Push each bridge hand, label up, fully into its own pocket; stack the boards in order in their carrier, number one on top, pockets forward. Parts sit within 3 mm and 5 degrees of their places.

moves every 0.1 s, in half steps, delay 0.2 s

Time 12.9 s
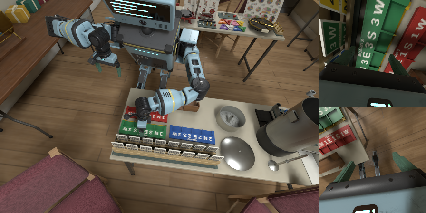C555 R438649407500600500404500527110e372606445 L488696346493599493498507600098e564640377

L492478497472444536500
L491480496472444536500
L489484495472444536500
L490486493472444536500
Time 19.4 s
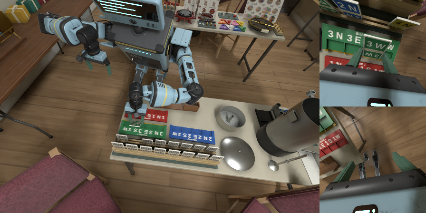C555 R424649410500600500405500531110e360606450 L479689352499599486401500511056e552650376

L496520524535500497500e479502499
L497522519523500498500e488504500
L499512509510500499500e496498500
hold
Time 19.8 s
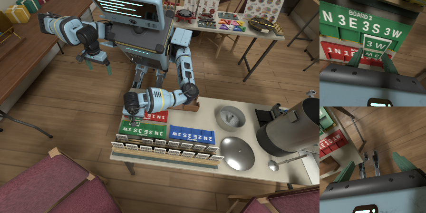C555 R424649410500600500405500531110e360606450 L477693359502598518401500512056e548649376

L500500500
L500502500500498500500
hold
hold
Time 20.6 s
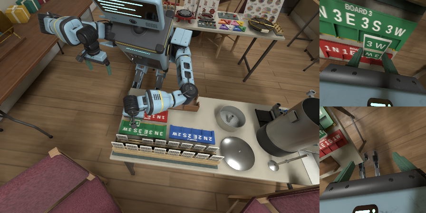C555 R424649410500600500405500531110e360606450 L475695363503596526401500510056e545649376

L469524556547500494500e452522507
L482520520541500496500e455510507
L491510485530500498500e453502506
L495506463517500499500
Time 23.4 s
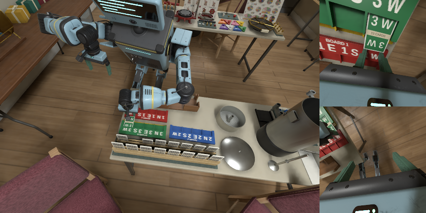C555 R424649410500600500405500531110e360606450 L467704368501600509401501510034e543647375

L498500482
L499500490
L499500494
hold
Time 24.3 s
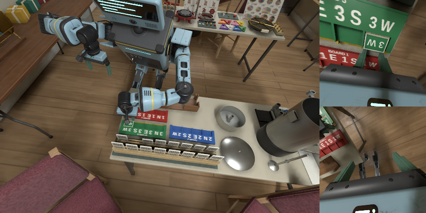C555 R424649410500600500405500531110e360606450 L466703363501600505401500510034e543646375

L545454479459500504528
L558460469449500505500
L566468457443500506500
L569478449442500505500
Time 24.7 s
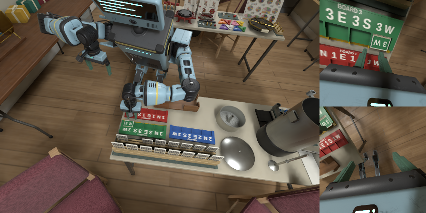C555 R424650410500600500405500531110e360606450 L474694360498598479401500511034e555638376

L566484445442500505500
L564492441442500505500e567508522
L559498438445500505500e560514522
L543504442452500504500e541522517
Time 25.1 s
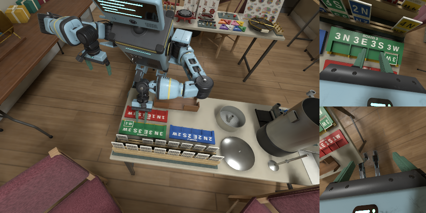C555 R424649410500600500405500531110e360606450 L489689348494579439401500511052e571638380

L529510447462500504500e527526513
L516512458473500504500e512524508
L507512471483500501500e503516502
L501506487e498506499
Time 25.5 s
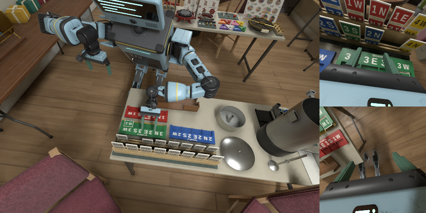C555 R424649410500600500405500531110e360606450 L498691336491555417401500511062e578643383

L499502497497500501500
hold
hold
hold
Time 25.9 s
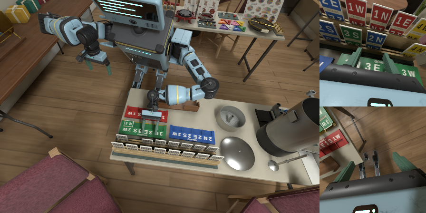C555 R424649410500600500405500531110e360606450 L498692334491550414401500511062e578644383

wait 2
L496510481
L493518462
L495522461
L496520466
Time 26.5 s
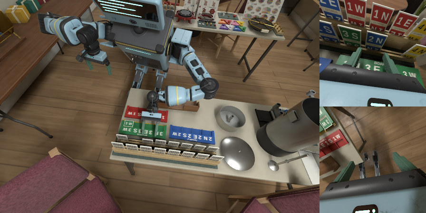C555 R424649410500600500405500531110e360606450 L497694330491550414401501511062e577645382

L496512476
L497508486e497496498
L499504494
hold
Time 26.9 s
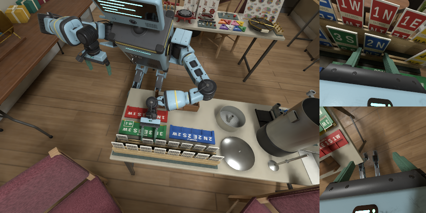C555 R424649410500600500405500531110e360606450 L496697324491550414401500511062e575646382

L501500498
L501500498500500500486
L500500500
hold
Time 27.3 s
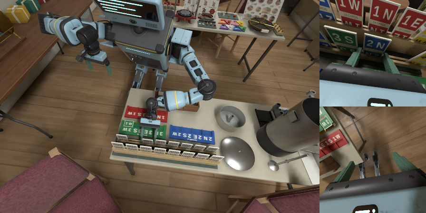C555 R424649410500600500405500531110e360606450 L497697324491550414401501511061e575646382

hold
L500498500
L500492500
L499480502
L499466502
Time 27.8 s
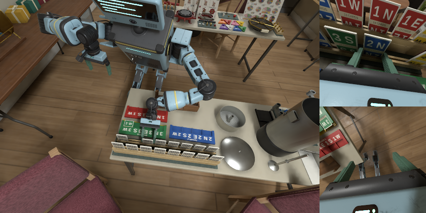C555 R424649410500600500405500531110e360606450 L497697324491550414401501511056e575646382

L502456504502500501500
L507460522510500499500
L514468540518500498500e523466508
L531484548535500494500e532460513
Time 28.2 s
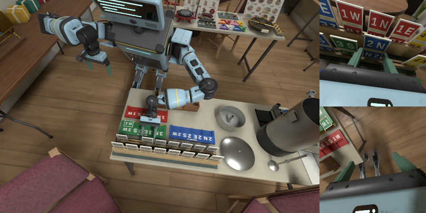C555 R424649410500600500405500531110e360606450 L497690325491552415401500511056e577642382

L548496550549500494500e541462522
L569502547557500494500
L584506543557500494500
L598510537554500494500
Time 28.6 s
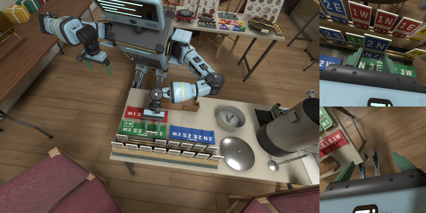C555 R424649410500600500405500531110e360606450 L505686335493574433401501511056e586634387

L606512531549500494500
L614512526544500495500
L618512524541500496500
L618514520538500496500
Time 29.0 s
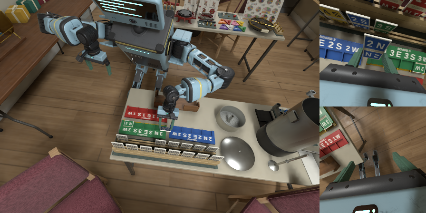C555 R424649410500600500405500531110e360606450 L527688343497594466401501512056e600633398

L618514517537500495500
L619516515535500494500e529502533
L617516514532500495500e524502530
L606518514529500495500e516502520
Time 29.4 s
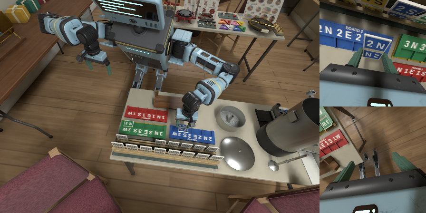C555 R424649410500600500405500531110e360606450 L553691347499600494401500512056e608634407

L587518513527500496500
L562518511521500497500
L538518511517500496500
L517510506
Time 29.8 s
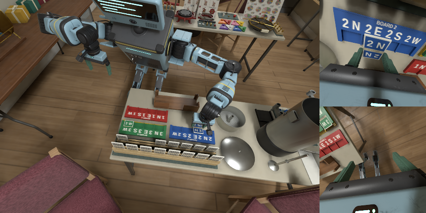C555 R424649410500600500405500531110e360606450 L575695350502599515401500512056e611635410

hold
L500500500
hold
hold
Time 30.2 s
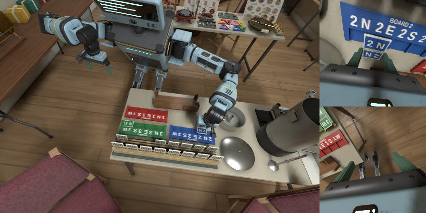C555 R424649410500600500405500531110e360606450 L578697351503598521401501513056e610636409

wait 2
L534508532513500499500
L565516561524500496500
L563522565537500495500
L544524550544500495500
L522520514541500496500
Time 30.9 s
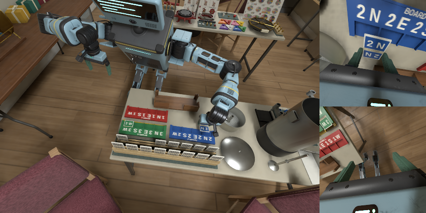C555 R424649410500600500405500531110e360606450 L587699360505595532401501512056e613637413

L505512482531500496500
L495506463518500495500
L493504455507500497500e453500451
L495502456
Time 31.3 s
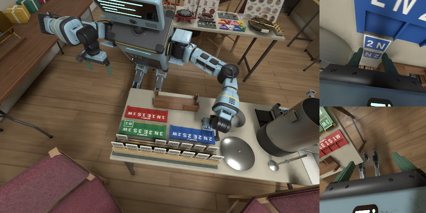C555 R424649410500600500405500531110e360606450 L591703361507582557401500512056e604639401

L496500462500502500500
L496502476
L498500489
hold
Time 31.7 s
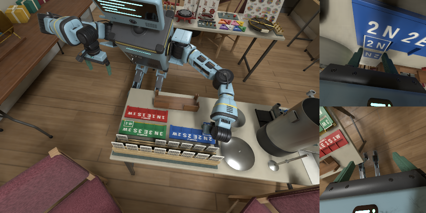C555 R424649410500600500405500531110e360606450 L590703352508581558401500513056e596640394

L502500501500500500510
L500502500500500500506
L500500500
L500500500
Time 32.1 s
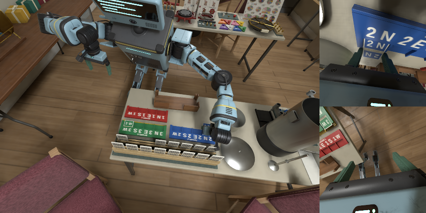C555 R424649410500600500405500531110e360606450 L590703352508581558401500513063e596640394

L501500503498500499500
L504496519487500501500
L505492539475498503472
L508498553463498505500
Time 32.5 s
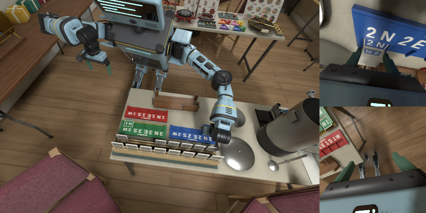C555 R424649410500600500405500531110e360606450 L590703352508582557401501513062e600639397

L507506559461500505500
L504512545461500505500
L500516522462500507500
L498514492470500506500
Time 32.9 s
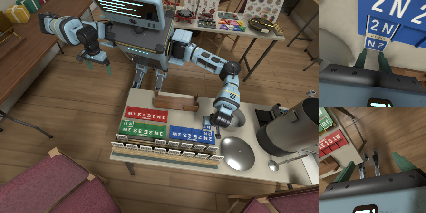C555 R424649410500600500405500531110e360606450 L592704364505594533401501513034e617638420

L496508466478500505500
L494504453482500502500
L494502451484500502500
L495500463490500501500
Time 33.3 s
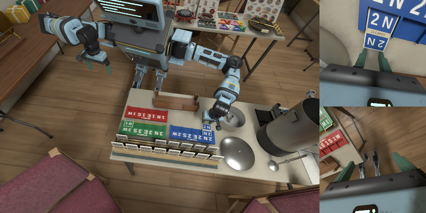C555 R424649410500600500405500531110e360606450 L591706360502599512401500512034e619638424

L496500476
L499500487
L500500493
hold
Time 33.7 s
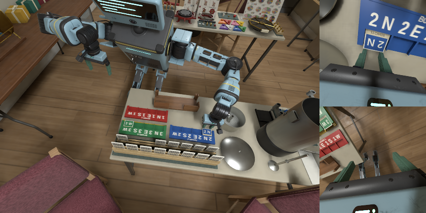C555 R424649410500600500405500531110e360606450 L590706353501600506401501512034e617638421

hold
L500500500
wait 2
L500482500494500501500
L498464499484500502500
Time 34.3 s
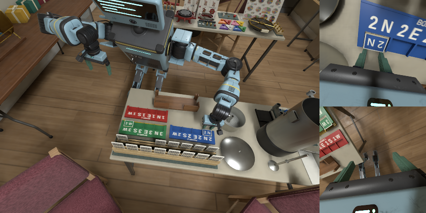C555 R424649410500600500405500531110e360606450 L590706353501600506401501512034e617638421

L498454492472500503500
L498452482459500504528
L496456469449500505500
Re500500500 L494462458442500508500e519512560
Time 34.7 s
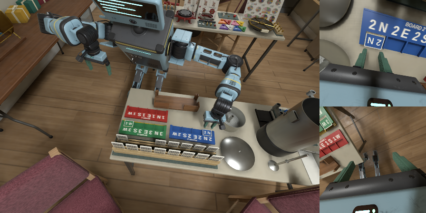C555 R424649410500600500405500531110e360606450 L590697351499599485401501512034e621638430

L494470451441500510500
L493478445440498509500
L491488440441498507500
L494494436443500506500
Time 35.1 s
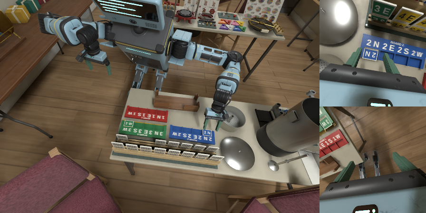C555 R424649410500600500405500531110e360606450 L588690340494583444401501511062e624640441

L493504441452500504500
L493510448461500505500
L495512461473500504500
L497512475484500502500
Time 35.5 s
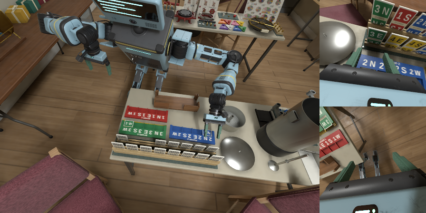C555 R424649410500600500405500531110e360606450 L587690328492559420401501511062e624640441

L497508486
hold
hold
hold
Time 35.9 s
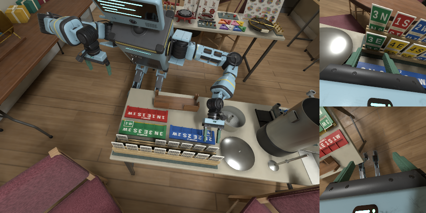C555 R424649410500600500405500531110e360606450 L586692324491551414401500511062e623641437

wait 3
L498512482
L497522465
L495524461
L497520467
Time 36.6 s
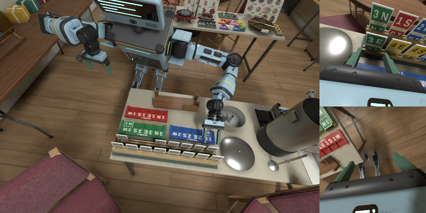C555 R424649410500600500405500531110e360606450 L586694320491551414401500511062e622640433

L498512477
L499506487
L499504494
L499502497
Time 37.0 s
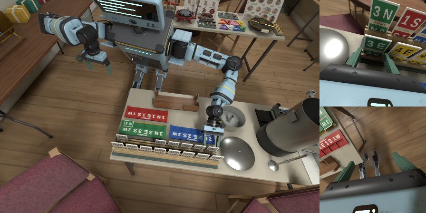C555 R424649410500600500405500531110e360606450 L585697314491551414401500511062e620640427

hold
L500500500500500500486
hold
hold
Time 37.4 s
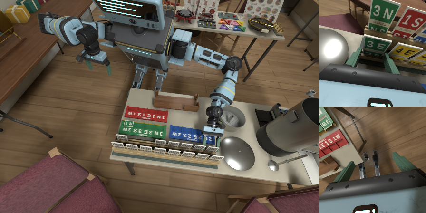C555 R424649410500600500405500531110e360606450 L585698314491551414401501511058e620640426

hold
L500498500
L500492500
L500480500
L500466500
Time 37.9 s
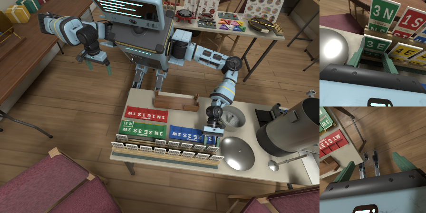C555 R424649410500600500405500531110e360606450 L585697314491551414401501511056e620640426

L500458504
L498458522510500499500
L492468545523500498500
L470482557539500495500
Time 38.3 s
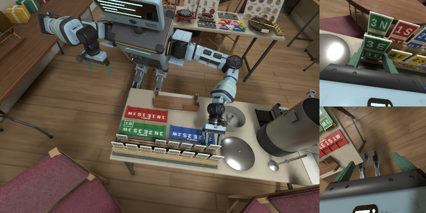C555 R424649410500600500405500531110e360606450 L585689316491553416401500511056e621640430

L446494561554500494500
L420502560558500495500
L403506558557500494500
Re500500500 L391508554552500493500e455466411
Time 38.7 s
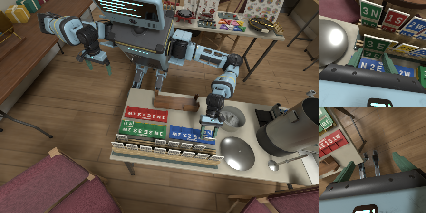C555 R424649410500600500405500531110e360606450 L574686329493579440401500511056e620638427

L383508548547500494500e442458405
L381504544542498494500
L377510542541498496500
L375508538535500497500
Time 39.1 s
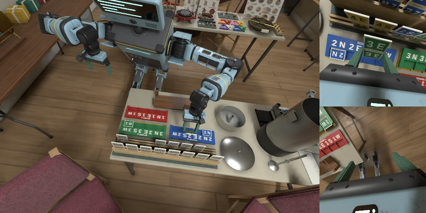C555 R424650410500600500405500531110e360606450 L549688340498596471401501511056e608630407

L375508535533500497500e405472419
L375510535531498496500
L376510534530498498500
L387514531527500499500
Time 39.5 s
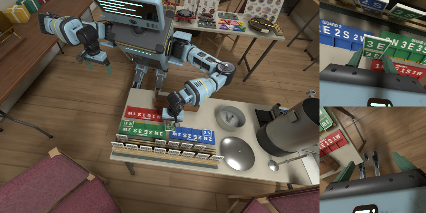C555 R424649410500600500405500531110e360606450 L521690349501600497400501510056e587625389

L403516528525500497500e408504457
L432516525523500498500
L458516518517500499500
L479512510509500501500
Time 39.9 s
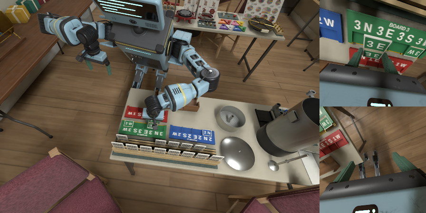C555 R424649410500600500405500531110e360606450 L500693355503598517400501510056e567626379

hold
hold
hold
hold
hold
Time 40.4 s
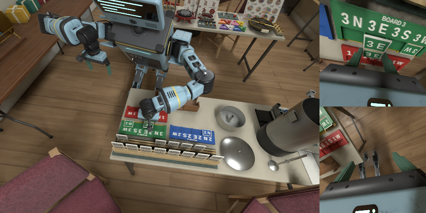C555 R424649410500600500405500531110e360606450 L497694356502598521400500510056e565628378

hold
L506506535518500498500
L510512569537502495500
L511520571545502496500
L507524555548500496500e483534494
L502520518541500496500e468532491
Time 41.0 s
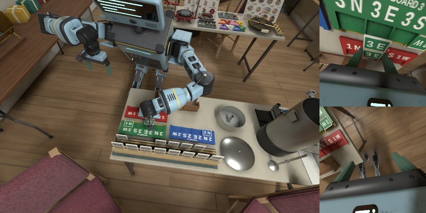C555 R424649410500600500405500531110e360606450 L499697368505591542401501511056e565632378

L496512483530500498500e454524489
L495506463518500498500e455518492
L495504456508500498500
L495504456
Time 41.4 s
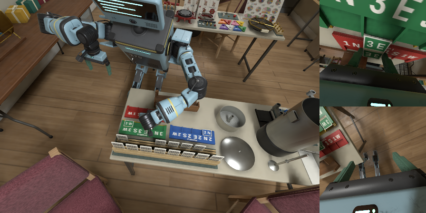C555 R424649410500600500405500531110e360606450 L499700366507578563401500510056e556638376

L496502462
L497502475
L499500487
hold
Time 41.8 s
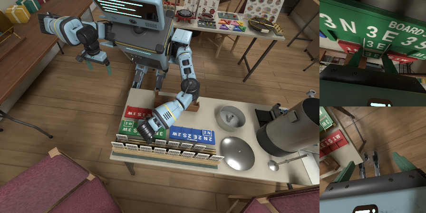C555 R424649410500600500405500531110e360606450 L498700358507577564401500510056e549640375

L500500500500500500510
L500500500500500500506
hold
hold
